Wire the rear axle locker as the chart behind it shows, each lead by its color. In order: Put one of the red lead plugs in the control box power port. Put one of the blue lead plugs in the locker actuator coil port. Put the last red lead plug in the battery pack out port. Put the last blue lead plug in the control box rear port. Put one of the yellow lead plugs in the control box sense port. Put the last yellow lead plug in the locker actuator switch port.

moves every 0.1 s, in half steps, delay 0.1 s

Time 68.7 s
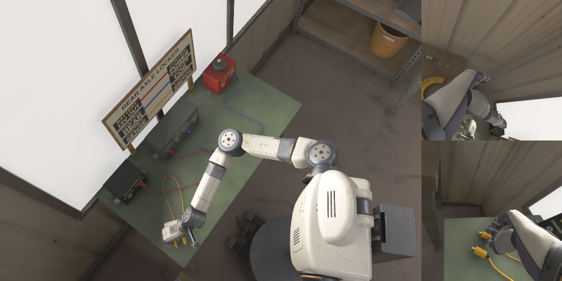C566 R448876301499600490403497475008t515535624i524559625m506557625r490540562l479539556e511805382 L465724244431529566555461574096t515512623i521394624m504394625r487393622l472396602e522755171

R500494502
R500474502r500501497l500500498
R504450510498504502500e497472521
R510434525497512509500e506470540
R517440542496520515500r500501498l500501498
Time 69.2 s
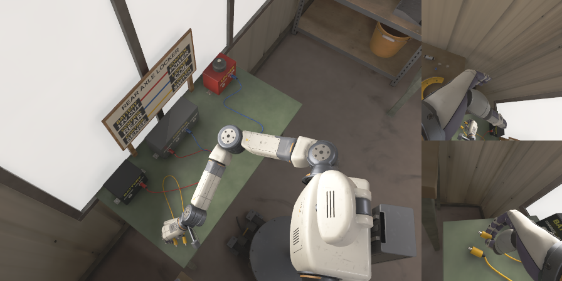C566 R449867303497599489403494478008t515535624i524559625m506557625r490541558l479539553e511800386 L464725244431529566555461574096t515512623i521394624m504394625r487393622l472396602e522755171

R523460555495526519500
R526480561493530521500
R524486563493532521500r499501499l500501499
R526488563493532521500e541524544
R526488565493534521500e541522540
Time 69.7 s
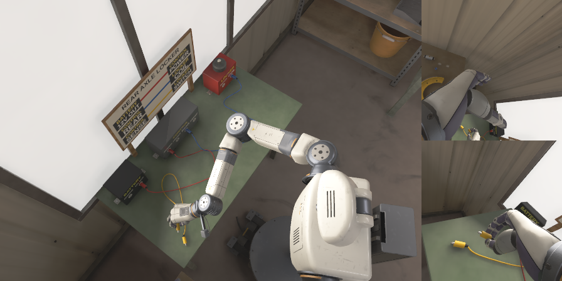C566 R454860319475596488403476505008t515535624i524559625m506557625r490542556l478541551e522805400 L464725244431529566555461574096t515512623i521394624m504394625r487393622l472396602e522755171

R527490567493534519500e542522536
R527492569495536517500e541522532
R527492571494536515500e539516530
R527492573494536513500e539514528
R526492577493536509500e537510529
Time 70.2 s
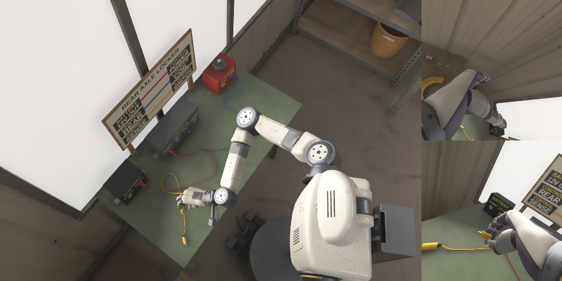C566 R461857337458590493415463536008t515535624i524559625m506557625r490542556l478541551e532810408 L465724244431529566555461574096t515512623i521394624m504394625r487393622l472396602e522755171

R528492577493538507500e535508527
R528494577493538505500e534504525
R526494577490538504500e534502525
R527496581490538502500e534498525
R526498579490538500500e534498525
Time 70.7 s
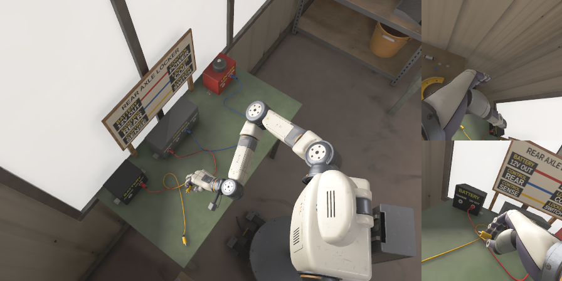C566 R468855358453588501434464566008t515535624i524559625m506557625r490542556l478541551e542811416 L465725244431529566555461574096t515512623i521394624m504394625r487393622l472396602e522755171

R528498579490538500500e534496523
R528500579490538500500e534494523
R526500579490538500500e534492523
R524500579488538500500e536492523
R527502581486538500500e538486526
